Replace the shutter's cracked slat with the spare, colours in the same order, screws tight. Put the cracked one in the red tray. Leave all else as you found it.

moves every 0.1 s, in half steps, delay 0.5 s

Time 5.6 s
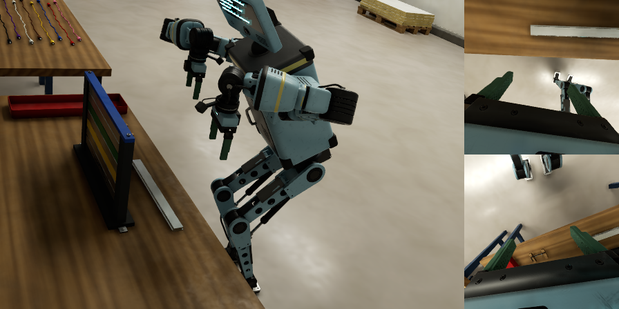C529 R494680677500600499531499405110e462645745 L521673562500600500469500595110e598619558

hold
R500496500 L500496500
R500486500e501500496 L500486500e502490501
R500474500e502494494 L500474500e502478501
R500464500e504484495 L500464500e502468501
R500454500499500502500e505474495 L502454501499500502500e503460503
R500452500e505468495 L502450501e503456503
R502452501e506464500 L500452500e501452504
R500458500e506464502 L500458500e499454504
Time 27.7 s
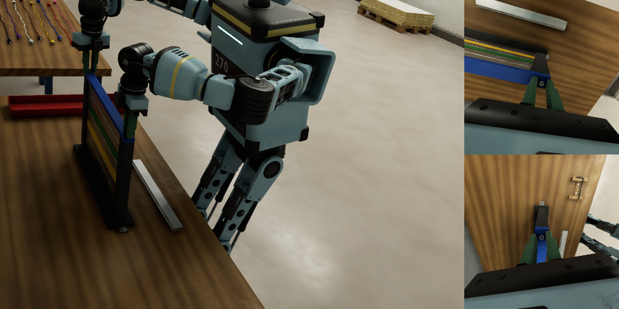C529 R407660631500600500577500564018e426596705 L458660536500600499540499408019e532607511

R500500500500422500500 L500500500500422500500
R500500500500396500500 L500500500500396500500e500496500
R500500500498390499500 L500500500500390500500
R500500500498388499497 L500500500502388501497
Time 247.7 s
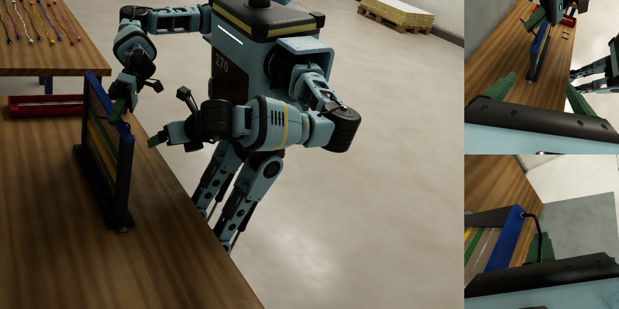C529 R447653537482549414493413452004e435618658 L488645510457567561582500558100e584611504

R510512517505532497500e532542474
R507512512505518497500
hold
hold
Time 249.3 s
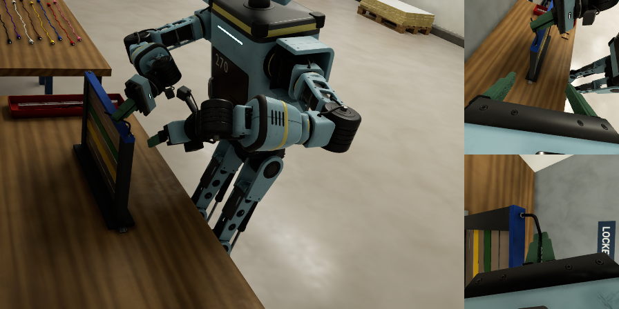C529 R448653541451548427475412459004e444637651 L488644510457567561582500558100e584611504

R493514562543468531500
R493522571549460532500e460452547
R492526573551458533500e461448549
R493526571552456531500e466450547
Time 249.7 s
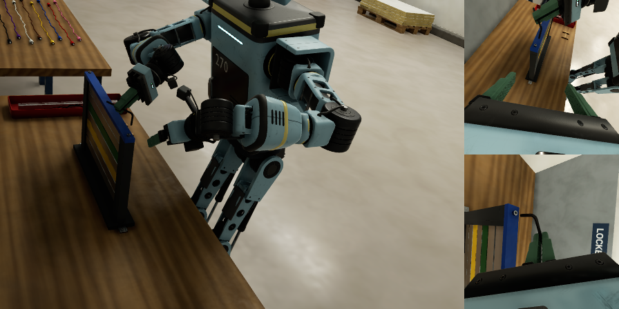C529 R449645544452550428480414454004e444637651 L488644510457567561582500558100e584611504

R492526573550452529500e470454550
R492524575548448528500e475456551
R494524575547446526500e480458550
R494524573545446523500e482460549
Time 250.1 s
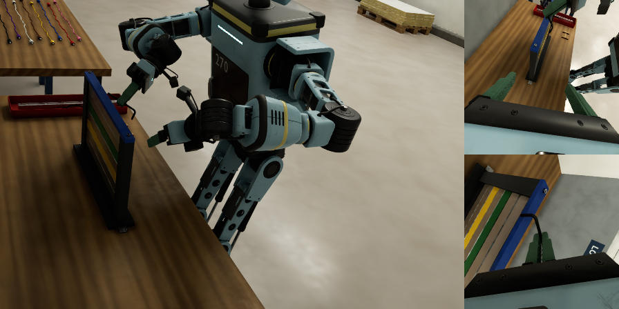C529 R447648556456560434509430430004e436629659 L488644510457567561582500558100e584611504

R493524571544444521500e487464548
R493524571542442520500e489468547
R492526573541440518500e491472547
R492530573539438515500e492478545
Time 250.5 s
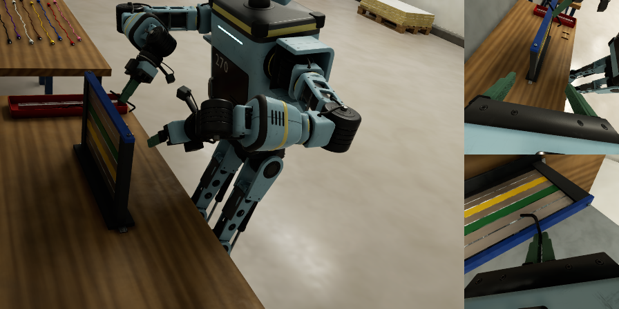C529 R445654575463575446555471422004e429619670 L488644510457567561582500558100e584611504

R493526569538436513500e496480543
R496530567537436510500e498486539
R494530567533434509500e499488539
R494534567533432507500
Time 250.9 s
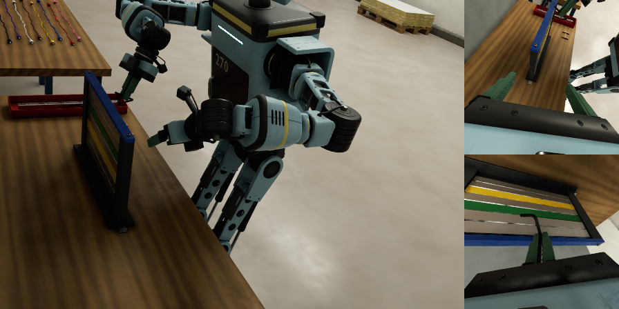C529 R444660591471586459586505449004e426611681 L488644510457567561582500558100e584611504

R494530565530432504500
R496536565527438501500
R492544573515458504500
R486552579502482509500
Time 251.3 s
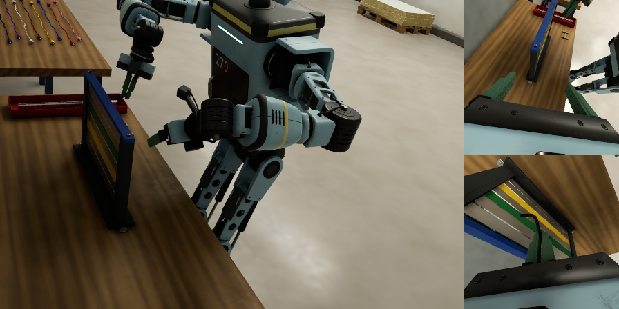C529 R442666607480594473598521499004e425606691 L488644510457567561582500558100e584611504

R487558586493496510500
R487562584489500511500e523528598
R488566580489502511500
R489568578489502511500
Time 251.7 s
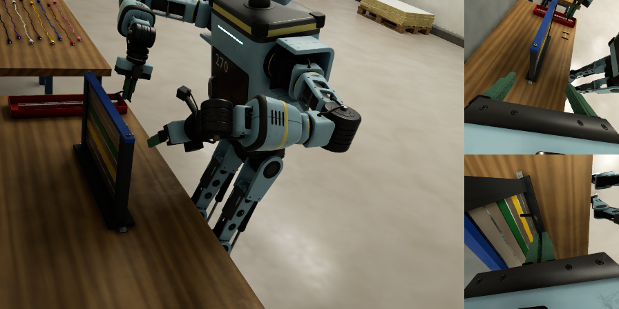C529 R441674622488598486586518548004e425606700 L488644510457567561582500558100e584611504

R489572576490502512500
R489574576490500512500
R490574574489500509500
R490574574489502509500
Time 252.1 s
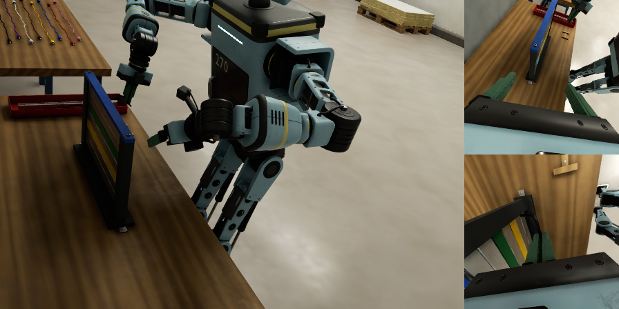C529 R439685638482596481582525551004e428612720 L488644510457567561582500558100e584611504

R490574574489502511500
R491574570489500511500
R492578558492500508500
R496580543494500507500e510526503
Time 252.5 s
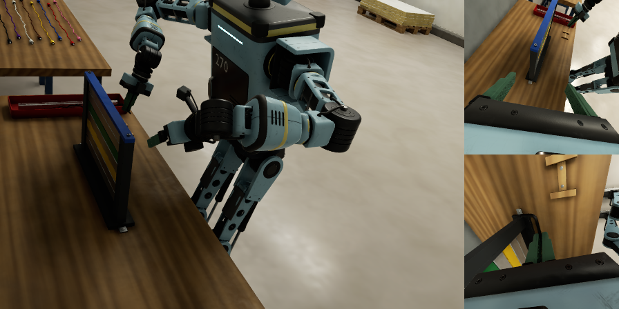C529 R436703656473592472580537547004e437620739 L488644510457567561582500558100e584611504

R498568522
R498552506
R498534499
R500520500
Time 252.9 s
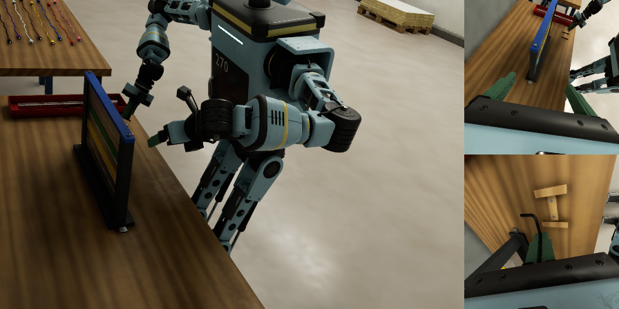C529 R434719672467587464577547543004e448625752 L488644510457567561582500558100e584611504

R502510501
R502508501
hold
hold
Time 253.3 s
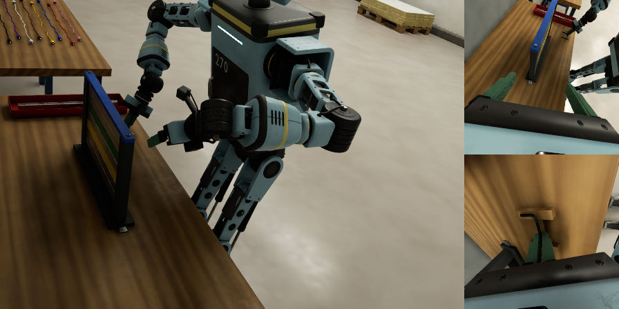C529 R434733676465586462576550542004e448631751 L488644510457567561582500558100e584611504

R502504501501502498515
R501500502
R512492510
R515478514
R514460516
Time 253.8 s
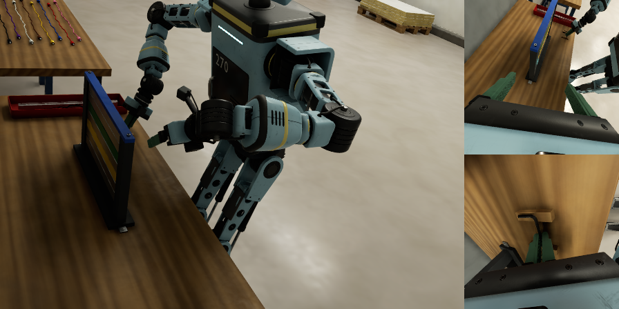C529 R434734675464585462575551542004e448632750 L488644510457567561582500558100e584611504

R511452522
R492446521
R476440520
R466436519
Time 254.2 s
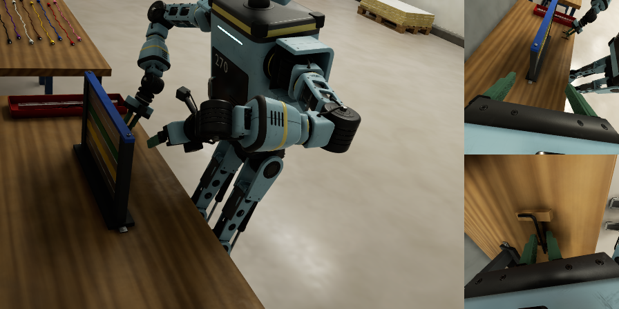C529 R435732677464586463576550541019e449632751 L487645510457567561582500558100e584611504

R459436520498500499500
R467448514
R476464510
R488482505
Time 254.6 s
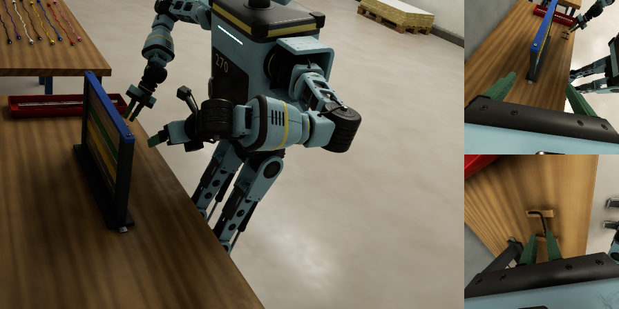C529 R435723681464586463576550541019e454625758 L488644510457567561582500558100e584611504

hold
R498500499
hold
hold
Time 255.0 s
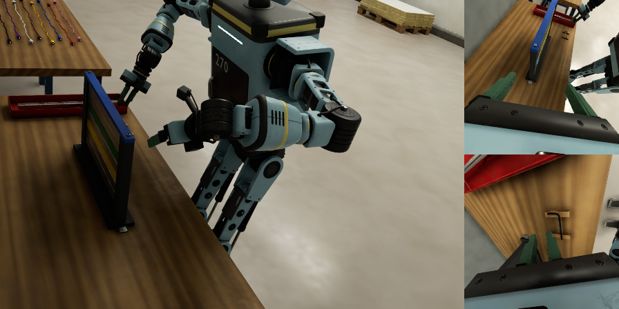C529 R428710684465586462576550541019e461617765 L488644510457567561582500558100e584611504

hold
hold
hold
hold
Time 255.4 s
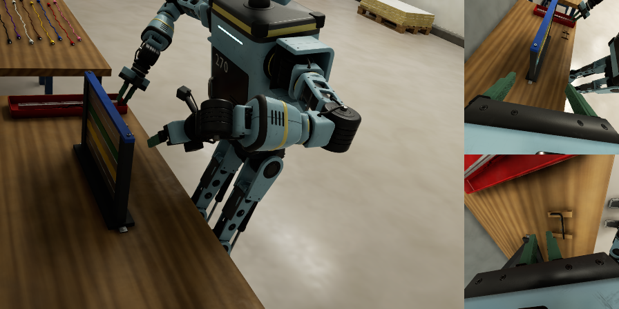C529 R426708685465586462576550541019e462616766 L488644510457567561582500558100e584611504

hold
hold
hold
hold
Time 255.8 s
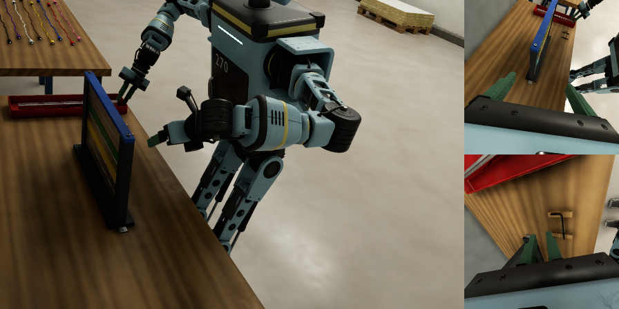C529 R426708685465586462576550541019e462616766 L488644510457567561582500558100e584611504

hold
hold
hold
hold
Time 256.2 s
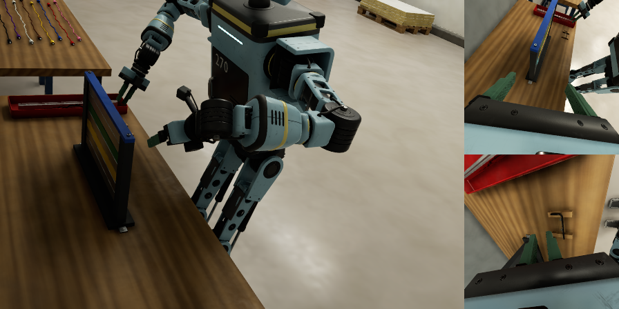C529 R426708685465586462576550541019e462616766 L488644510457567561582500558100e584611504

done
